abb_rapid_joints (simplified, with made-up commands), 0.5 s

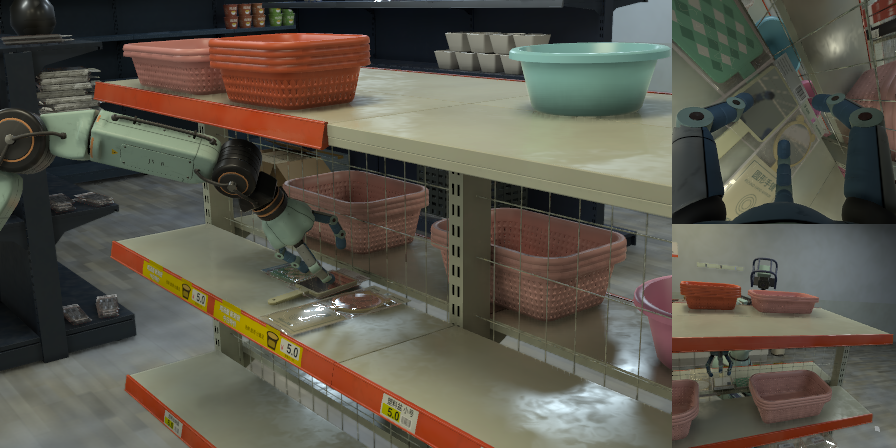R joints 75 24 79 44 43 10, 285 -630 59, 45 -46 -77, -36 -88 32, 74, tips 0 -47 147, 38 22 146, -38 22 146. Torso joints 65. Camera -1201 -925 534, 95 17 -26, 17 -98 -4
MoveAbsJ [75.5,24.0,78.9,44.2,43.4,10.4], v10, fine, tool0;
g_MoveTo 74.1;
Set_thumb [0.0,-47.0,146.7];
Set_index [37.9,22.0,146.5];
Set_middle [-38.4,22.1,146.4];
Set_torso [65.1];

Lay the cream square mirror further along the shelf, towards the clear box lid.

MoveAbsJ [74.4,23.8,78.0,42.8,44.0,11.6], v30, fine, tool0;
g_MoveTo 117.6;
Set_thumb [0.0,-66.5,146.7];
Set_index [58.0,33.6,146.5];
Set_middle [-58.4,33.6,146.5];
